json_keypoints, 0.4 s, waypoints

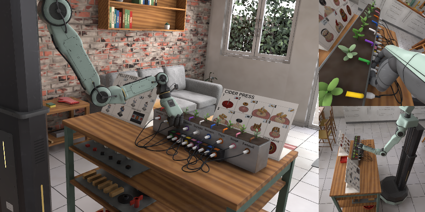R 561 -328 935, 22 8 -97, -43 -89 -17, 0, tips 19 42 128, 25 67 131, 8 54 76, -13 52 67. Base. Camera -738 -1023 1468, 82 50 -28, 54 -84 5
{"arm": {"points": [535.4, -337.2, 1051.6, 565.7, -319.1, 936.4, 557.0, -336.8, 933.1], "thumb": [19.4, 42.4, 128.0], "index": [24.5, 66.8, 131.0], "middle": [8.3, 53.8, 75.7], "ring": [-13.5, 52.2, 67.1]}, "base": [0.0, 0.0, 0.000]}

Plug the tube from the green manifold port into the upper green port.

{"arm": {"points": [532.0, -339.1, 1051.3, 561.6, -318.8, 936.3, 554.1, -337.4, 932.9], "thumb": [26.0, 61.1, 117.9], "index": [29.0, 47.8, 119.4], "middle": [8.2, 53.7, 75.8], "ring": [-13.4, 52.2, 67.1]}, "base": [0.2, 0.0, 0.000]}
